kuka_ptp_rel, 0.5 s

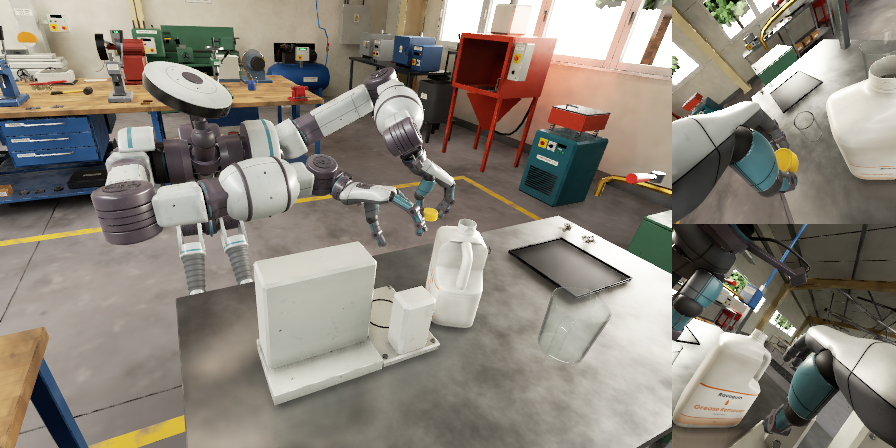R joints 132 2 -87 101 -155 66 -99, 707 394 231, 51 34 -79, 65 45 62, 100, tips 21 -2 153, 30 118 155, 6 119 154. L joints 28 117 10 115 81 -95 110, 590 580 203, -1 0 -100, -13 -99 0, 40, tips 22 -25 153, 30 -85 155, 6 -86 154. Torso joints 329. Camera 1364 -76 699, -79 36 -49, 39 92 4

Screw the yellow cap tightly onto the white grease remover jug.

R: PTP_REL {A1 0.01, A2 -0.06, A3 0.00, A4 -0.05, A5 0.02, A6 0.00, A7 -0.01}
L: PTP_REL {A1 -8.82, A2 10.54, A3 9.38, A4 -14.42, A5 9.40, A6 -1.16, A7 -3.29}
L: GRIP(25.4)
L: SET_thumb({thumb_x 0.2, thumb_y -2.4, thumb_z -0.9})
L: SET_index({index_x 0.2, index_y 1.2, index_z 0.5})
L: SET_middle({middle_x -0.2, middle_y 2.0, middle_z -0.7})
